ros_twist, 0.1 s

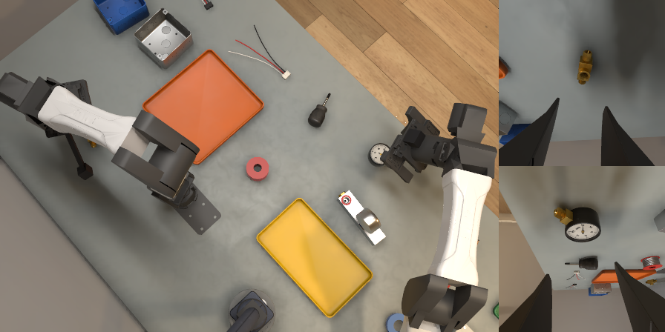R 463 41 894, -13 64 -76, -95 -29 -9, 75. L -9 544 890, 20 32 -93, -86 51 -1, 52. Camera 40 53 1970, 15 16 -98, 74 -68 0

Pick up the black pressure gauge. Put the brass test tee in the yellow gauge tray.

right_twist: {linear: {x: -0.003, y: 0.034, z: -0.046}, angular: {x: 0.00, y: -0.04, z: 0.06}}
right_gripper: {position: 0.075}
left_twist: {linear: {x: -0.014, y: 0.009, z: -0.069}, angular: {x: -0.03, y: 0.00, z: 0.03}}
left_gripper: {position: 0.052}
